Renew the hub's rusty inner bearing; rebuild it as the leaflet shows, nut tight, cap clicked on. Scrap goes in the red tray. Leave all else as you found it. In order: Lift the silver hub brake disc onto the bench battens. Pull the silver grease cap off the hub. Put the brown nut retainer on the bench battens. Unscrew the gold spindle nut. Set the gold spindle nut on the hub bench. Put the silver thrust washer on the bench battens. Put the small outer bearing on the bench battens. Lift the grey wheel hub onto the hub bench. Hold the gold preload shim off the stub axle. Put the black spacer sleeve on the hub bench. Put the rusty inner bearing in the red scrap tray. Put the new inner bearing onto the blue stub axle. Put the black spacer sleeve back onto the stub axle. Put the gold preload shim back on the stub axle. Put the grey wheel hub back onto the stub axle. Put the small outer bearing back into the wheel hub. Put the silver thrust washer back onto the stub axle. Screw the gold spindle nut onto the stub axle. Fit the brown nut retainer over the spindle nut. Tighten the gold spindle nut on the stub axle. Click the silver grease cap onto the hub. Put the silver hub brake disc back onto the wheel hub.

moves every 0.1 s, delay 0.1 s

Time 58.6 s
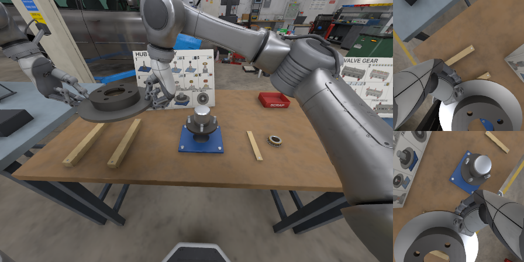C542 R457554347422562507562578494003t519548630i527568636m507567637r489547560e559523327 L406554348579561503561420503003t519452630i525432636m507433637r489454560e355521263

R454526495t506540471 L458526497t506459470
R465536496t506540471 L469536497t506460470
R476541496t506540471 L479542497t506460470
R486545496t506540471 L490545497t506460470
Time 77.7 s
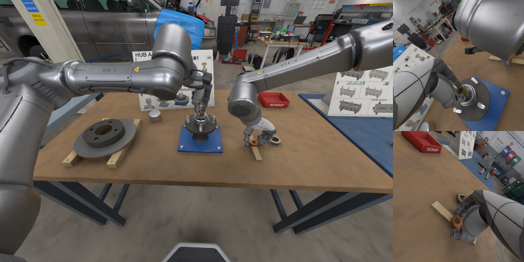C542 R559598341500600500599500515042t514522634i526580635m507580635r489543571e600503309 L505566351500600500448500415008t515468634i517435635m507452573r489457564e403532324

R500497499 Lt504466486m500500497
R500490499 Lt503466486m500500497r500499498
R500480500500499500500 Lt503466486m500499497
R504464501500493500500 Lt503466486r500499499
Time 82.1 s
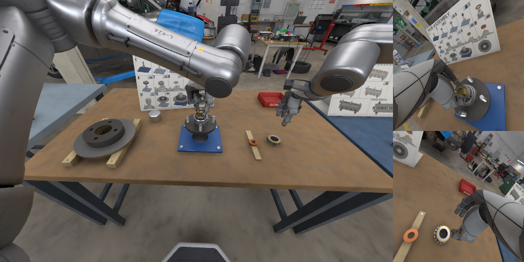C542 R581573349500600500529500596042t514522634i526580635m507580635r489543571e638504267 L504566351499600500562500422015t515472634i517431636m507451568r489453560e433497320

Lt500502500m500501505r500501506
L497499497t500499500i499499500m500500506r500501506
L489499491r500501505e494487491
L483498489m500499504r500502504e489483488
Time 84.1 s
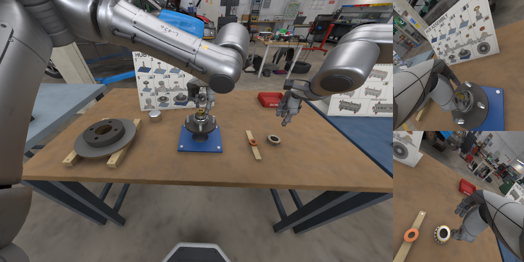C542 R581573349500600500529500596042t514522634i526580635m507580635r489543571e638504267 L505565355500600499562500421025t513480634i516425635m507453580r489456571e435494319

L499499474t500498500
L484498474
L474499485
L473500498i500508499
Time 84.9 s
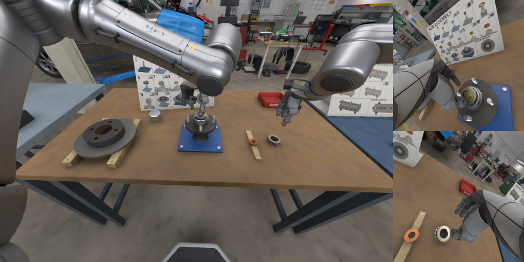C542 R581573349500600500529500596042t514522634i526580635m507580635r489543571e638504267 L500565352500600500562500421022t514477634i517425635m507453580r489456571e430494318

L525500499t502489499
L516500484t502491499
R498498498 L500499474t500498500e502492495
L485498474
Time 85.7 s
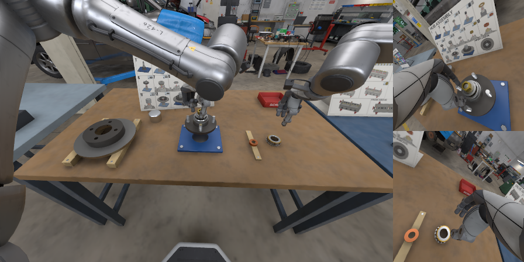C542 R581572349500600500529500596042t514522634i526580635m507580635r489543571e638504267 L500565348500600501562500421019t515474634i516424635m507453580r489456571e431492317

L514500523i500501500
L525500513i500499500
L525500499t502489499
L516500484t502491499
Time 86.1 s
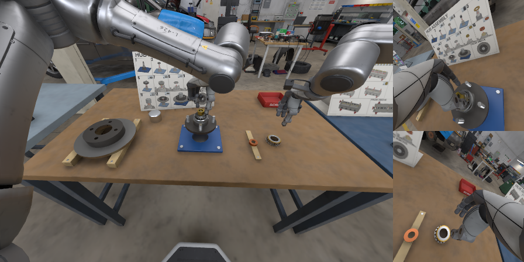C542 R581573349500600500529500596042t514522634i526580635m507580635r489543571e638504267 L506565355500600499562500421022t514477634i516425635m507453580r489456571e435495319

L500498474t501498500
L485498474
L474499486e478494495
L472499498t500501500i499509499
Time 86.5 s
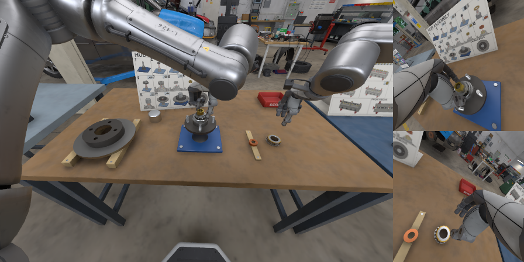C542 R581573349500600500529500596042t514522634i526580635m507580635r489543571e638504267 L505565347500600501562500421021t515473634i516418636m507453580r489456571e436493318

L483498514
L497500524i500502500
L514501523
L524500514i500499500
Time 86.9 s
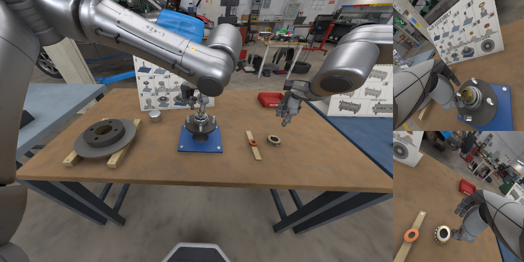C542 R581573349500600500529500596042t514522634i526580635m507580635r489543571e638504267 L500565353500600499562500421026t513481635i516425635m507453580r489456571e430494318

L525500499t502489499
L516499484t502491499
L500498474t500498500
L484498474t500501500
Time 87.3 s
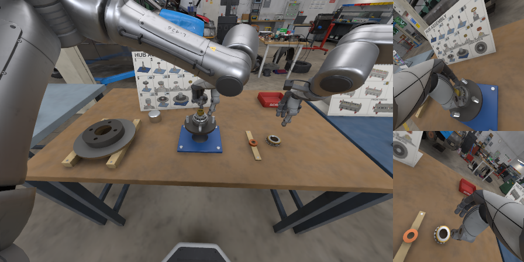C542 R581573349500600500529500596042t514522634i526580635m507580635r489543571e637504267 L508566352499600500562500422018t515473634i516425635m507453580r489456571e438494319

L474499486
L472500498i500508499
L483499514i500506499
L497499524i500502500
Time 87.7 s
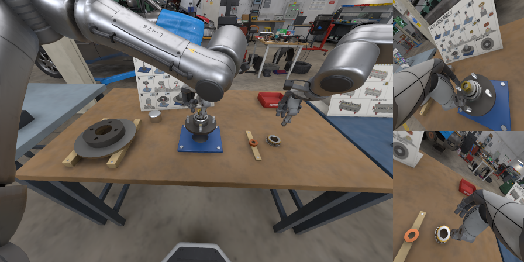C542 R581573349500600500529500596042t514522634i526580635m507580635r489543571e638504267 L500566348500600500562500421019t515474634i517424635m507453580r489456571e431493318

L514500523e517506505
L525500514i500499500
L525500499t502489499
L516499484t502491499
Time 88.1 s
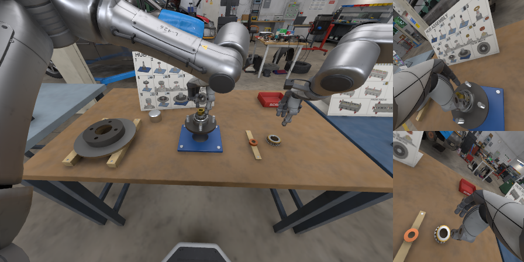C542 R581572349500600500529500596042t514522634i526580635m507580635r489543571e638504267 L505565355500600499562500421025t513480635i516425635m507453580r489456571e435495319

L500498474t500498500
L485498474
L474499486
L472500498t500501500i499508499
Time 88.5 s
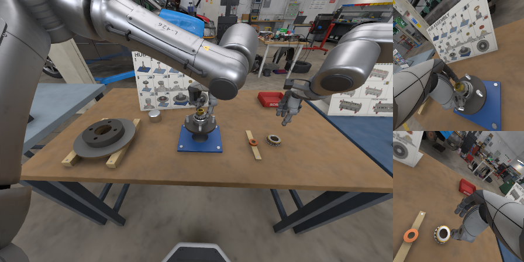C542 R581573349500600500529500596042t514522634i526580635m507580635r489543571e638504267 L505565347500600501562501421021t515473634i517418636m507453580r489456571e436493318

L482499514i500507500
L497500524i500502500
L514500523
L525500514i500499500
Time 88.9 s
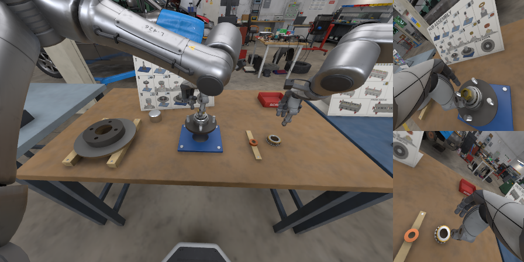C542 R581572349500600500529500596042t514522634i526580635m507580635r489543571e638504267 L500565353500600499562500421026t513481635i517426635m507453580r489456571e430494318

L525500499t502489499e527499503
L516500484t502491499
L500498474t500498500
L485498474
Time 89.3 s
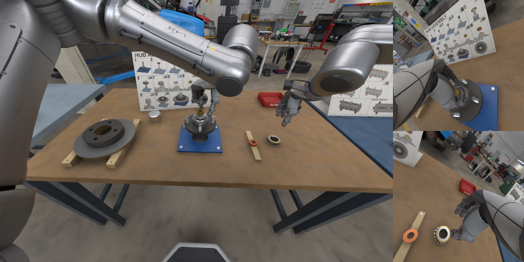C542 R581573349500600500529500596042t514522634i526580635m507580635r489543571e637504267 L509566351500600500562500422017t515472634i517425635m507453580r489456571e438494319

L474498486t500502500
L472499498t500501500i499508499
L482499514i500506499
L497500524i500502500
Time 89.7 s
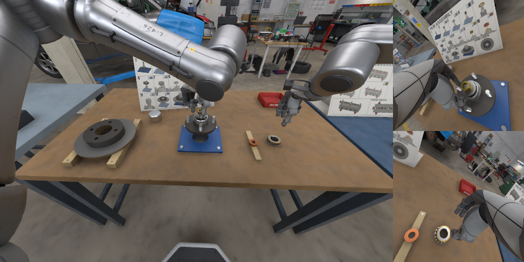C542 R581573349500600500529500596042t514522634i526580635m507580635r489543571e638504267 L501565347500600501562500421019t515474634i516424635m507453580r489456571e431493317

L514500523i499500500
L525500514i500499500
L525500499t502489499
L518500486t502490499
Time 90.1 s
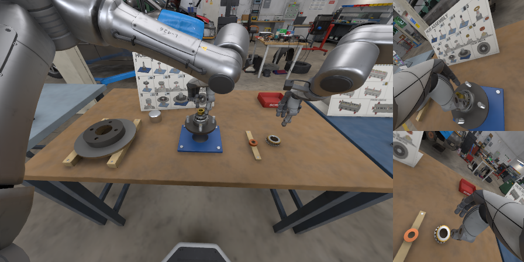C542 R581573349500600500529500596042t514522634i526580635m507580635r489543571e638504267 L505566355500600499562500421025t513480635i516425635m507453580r489456571e435496320

L509498486t501498500
L502498493t500501500
hold
hold
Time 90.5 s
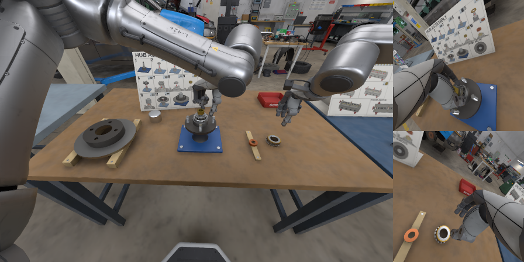C542 R581573349500600500529500596042t514522634i526580635m507580635r489543571e638504267 L510565352500600500562500422017t515472634i517425635m507453580r489456571e439495320

hold
L498499497
L491499488e494495496
L482499480
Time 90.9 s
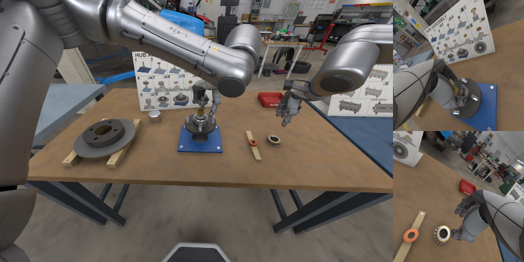C542 R581573349500600500529500596042t514522634i526580635m507580635r489543571e638504267 L509566351500600500562500422019t515474634i517425635m507453580r489456571e439495319

L474499485
L472499496i499508499
L481499513i500507499
L495499524i500502500
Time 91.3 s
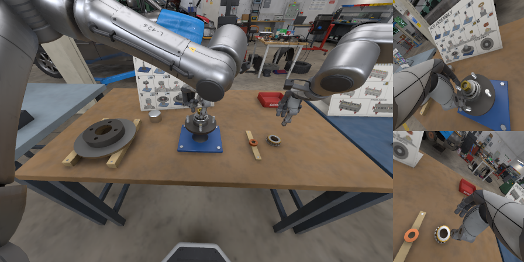C542 R581572349500600500529500596042t514522634i526580635m507580635r489543571e638504267 L500565348500600501562500421019t515474634i516424635m507453580r489456571e431493317

L513500524
L524500515
L526500500t502489499
L518500485t502490499
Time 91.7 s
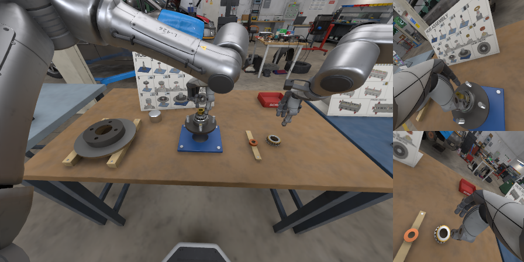C542 R581573349500600500529500596042t514522634i526580635m507580635r489543571e638504267 L506565356500600499562500421022t514478634i517425635m507453580r489456571e434495320

L501499474t501497500
L485498473t500501500
L475498485
L472499497i499508499
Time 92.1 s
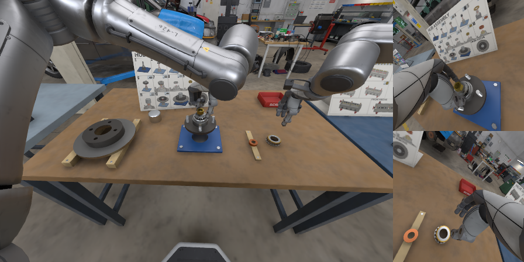C542 R581573349500600500529500596042t514522634i526580635m507580635r489543571e638504267 L505565347500600501562501421021t515473634i517418636m507453580r489456571e436494318

L482499513i500507499e485503500
L495500524i500501500e499506503
L512500524
L524500515
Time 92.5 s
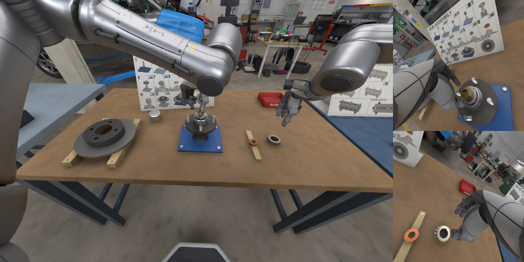C542 R581572349500600500529500596042t514522634i526580635m507580635r489543571e638504267 L500565353500600499562500421025t513481634i517426635m507453580r489456571e430494318

L526500500t502489499
L518500485t502490499
L501498474t501497500
L486498473t500500501
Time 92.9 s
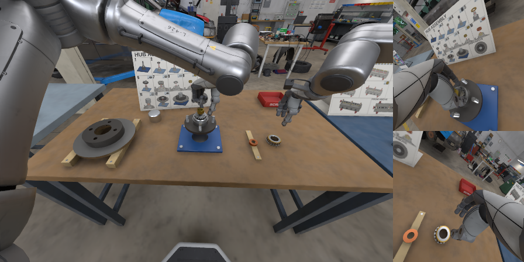C542 R581573349500600500529500596042t514522634i526580635m507580635r489543571e637504266 L508565353499600500562500422018t515473634i517425635m507453580r489456571e438495319

L475499485
L471500497t500501500i499508499
L481499513i500507499
L496499524i500502500
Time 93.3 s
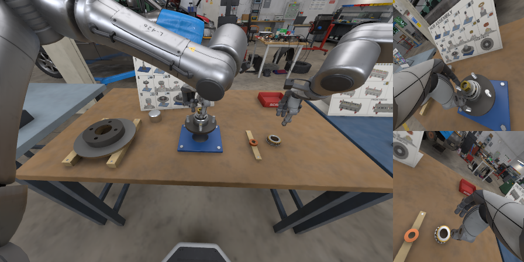C542 R581572349500600500529500596042t514522634i526580635m507580635r489543571e638504267 L500565348500600501562500421018t515473634i516424636m507453580r489456571e431493318

L513500523i499500500
L524499515i500499500e526503506
L525500501t502490499
L518499485t502490499
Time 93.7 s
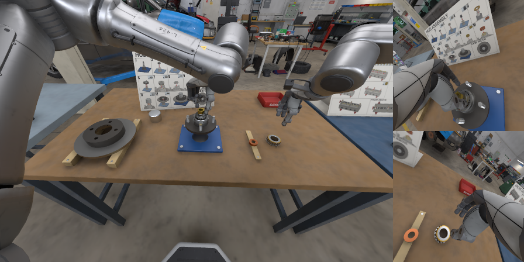C542 R581573349500600500529500596042t514522634i526580635m507580635r489543571e638504267 L506565356500600499562500421022t514477634i516425635m507453580r489456571e434496320

L501499474t501498500
L486498473
L475499484t500502500
L472500497i499508499
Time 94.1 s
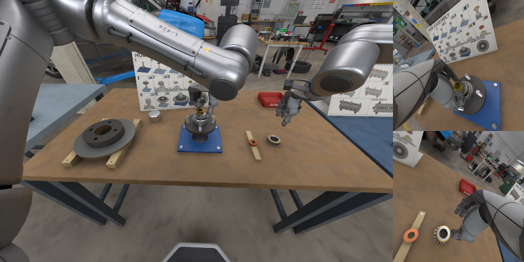C542 R581573349500600500529500596042t514522634i526580635m507580635r489543571e638504267 L505566347500600501562501421021t515473634i517417636m507453580r489456571e436494318

L481499513i500507499
L495499524i500502500
L513500524
L524500515
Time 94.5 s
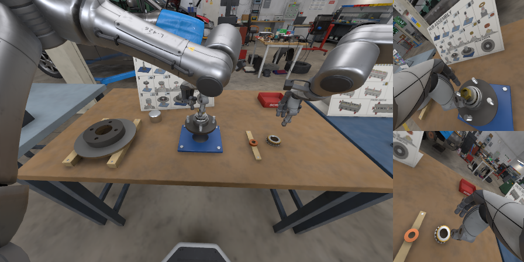C542 R581573349500600500529500596042t514522634i526580635m507580635r489543571e638504267 L500565353500600499562500421025t513481634i517425635m507453580r489456571e430495319

L526500500t502489500i500499500
L518499485t501492500e519495498
L501498474t500498500
L485498473
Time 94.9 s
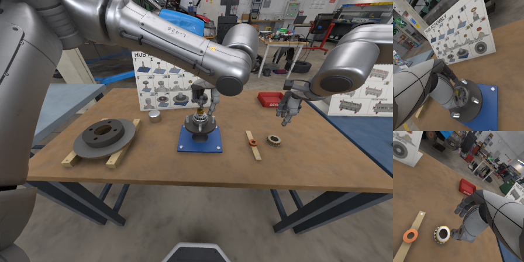C542 R581573349500600500529500596042t514522634i526580635m507580635r489543571e637504267 L509566351500600500562500422018t515473634i517424636m507453580r489456571e438495319

L475499485
L473500498t500501500i500508499
L482499514i500505499
L495499524i500502500
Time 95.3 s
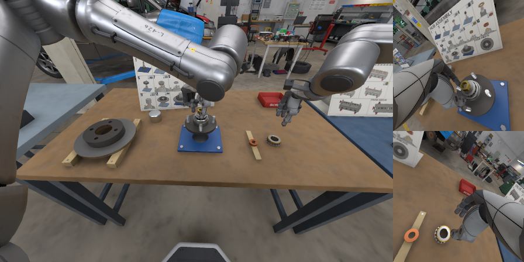C542 R581573349500600500529500596042t514522634i526580635m507580635r489543571e638504267 L500565348500600500562500421019t515473634i517424635m507453580r489456571e431493318

L512500523
L524500515
L525500500t502489499
L518500484t501492499i499500500
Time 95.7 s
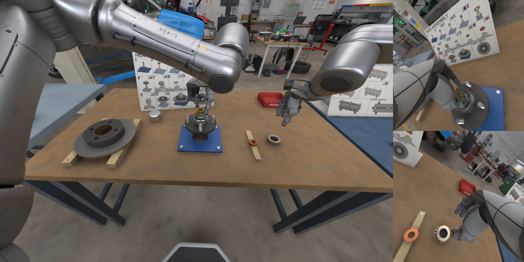C542 R581573349500600500529500596042t514522634i526580635m507580635r489543571e638504267 L506566356500600499562500422021t514476635i517425636m507453580r489456571e434496320

L501498474t500498500
L486498473t500501500e489491494
L475499485
L473500497i501508499
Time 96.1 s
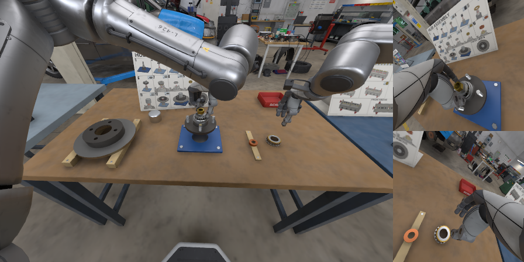C542 R581573349500600500529500596042t514522634i526580635m507580635r489543571e638504267 L506565348500600501562501422021t515473634i516418636m507453580r489456571e436494318

L482499514i501505499
L495500524i500501500
L512500523
L523499515
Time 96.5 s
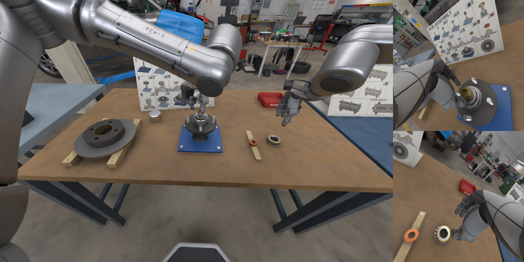C542 R581573349500600500529500596042t514522634i526580635m507580635r489543571e638504267 L500566353500600499562500421025t513481635i516425636m507453580r489456571e430495319

L525500500t502490499
L518500485t501491499
L502498474t500498500
L486498473
